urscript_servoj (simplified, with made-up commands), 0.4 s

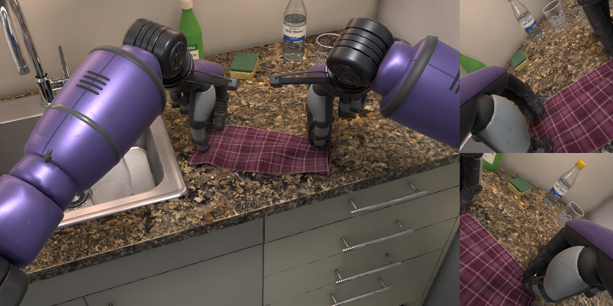R joints 49 15 -51 90 13 -93 62, 862 -142 27, -1 1 -100, 96 -29 -2, 0, tips 27 73 217, 41 88 219, 11 87 219, -17 71 100, -38 72 90. L joints 57 16 -51 73 40 -67 15, 942 105 28, -1 0 -100, -90 44 1, 55, tips 26 -41 218, 42 -123 219, 11 -123 219, -17 -70 115, -37 -69 104. Torso joints 587. Camera 113 202 713, 73 -13 -67, -21 -98 -4
right: servoj([0.8567, 0.2661, -0.8827, 1.5625, 0.2270, -1.6303, 1.0815])
right: rq_move(255)
right: set_thumb([0.027, 0.073, 0.217])
right: set_index([0.041, 0.088, 0.219])
right: set_middle([0.011, 0.087, 0.219])
right: set_ring([-0.017, 0.071, 0.100])
right: set_little([-0.038, 0.072, 0.090])
left: servoj([0.9866, 0.2843, -0.8891, 1.2712, 0.7049, -1.1670, 0.2596])
left: rq_move(171)
left: set_thumb([0.026, -0.041, 0.218])
left: set_index([0.042, -0.123, 0.219])
left: set_middle([0.011, -0.123, 0.219])
left: set_ring([-0.017, -0.070, 0.115])
left: set_little([-0.037, -0.069, 0.104])
set_torso([0.587])

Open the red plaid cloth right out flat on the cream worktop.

right: servoj([0.8543, 0.2671, -0.8835, 1.5605, 0.2280, -1.6303, 1.0807])
right: set_thumb([0.028, 0.090, 0.211])
right: set_index([0.039, 0.079, 0.216])
right: set_middle([0.010, 0.080, 0.215])
right: set_ring([-0.018, 0.075, 0.098])
right: set_little([-0.038, 0.073, 0.089])
left: servoj([1.0205, 0.2838, -0.8761, 1.2910, 0.7203, -1.2258, 0.2660])
left: rq_move(169)
left: set_thumb([0.026, -0.042, 0.218])
left: set_index([0.042, -0.124, 0.220])
left: set_middle([0.012, -0.124, 0.220])
